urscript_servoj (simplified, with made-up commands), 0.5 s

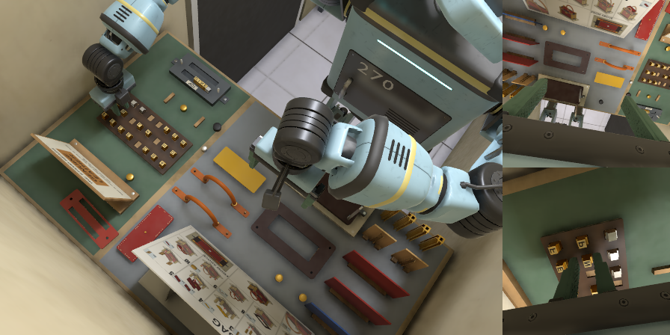R joints 70 68 -79 68 86 -69 91, 441 -576 41, 1 1 -100, -100 2 -1, 22. L joints 117 -2 -81 65 -78 104 -110, 459 -60 399, 0 0 -100, 0 -100 0, 110. Torso joints 505. Base. Camera 729 6 1115, -33 -16 -93, -62 78 9
right: servoj([1.2279, 1.1832, -1.3765, 1.1937, 1.5067, -1.2113, 1.5938])
right: rq_move(205)
left: servoj([2.0459, -0.0393, -1.4201, 1.1412, -1.3584, 1.8127, -1.9117])
left: rq_move(0)
set_torso([0.505])
set_base([0.000, 0.000, 0.0000])

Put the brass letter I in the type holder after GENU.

right: servoj([1.2132, 1.1724, -1.3773, 1.1793, 1.5071, -1.1956, 1.5893])
right: rq_move(255)
